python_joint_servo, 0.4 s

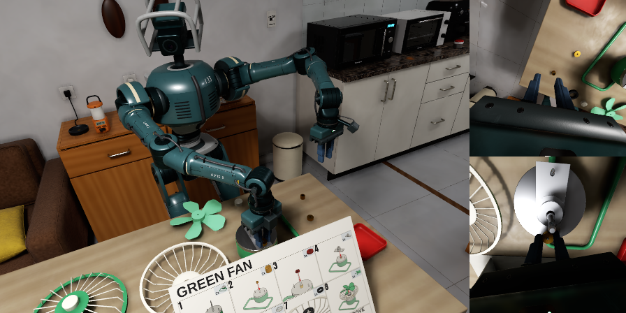R joints 82 5 -86 35 82 -86 -154, 626 -104 94, 0 0 -100, -6 100 0, 22. L joints 108 37 -113 78 -73 82 37, 548 238 196, 0 0 -100, 1 -100 0, 29. Torso joints 414. Base. Camera 1121 -482 759, -72 45 -52, 57 81 -9
right.servo_j([1.431, 0.086, -1.494, 0.606, 1.439, -1.495, -2.686])
right.gripper.move(0.022)
left.servo_j([1.885, 0.642, -1.974, 1.356, -1.280, 1.428, 0.650])
left.gripper.move(0.029)
torso.move(0.414)
base.move(0.000, 0.000, 0.000)

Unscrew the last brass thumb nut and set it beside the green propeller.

right.servo_j([1.429, 0.079, -1.486, 0.593, 1.432, -1.497, -2.631])
right.gripper.move(0.000)
left.servo_j([1.884, 0.641, -1.974, 1.354, -1.279, 1.428, 0.649])
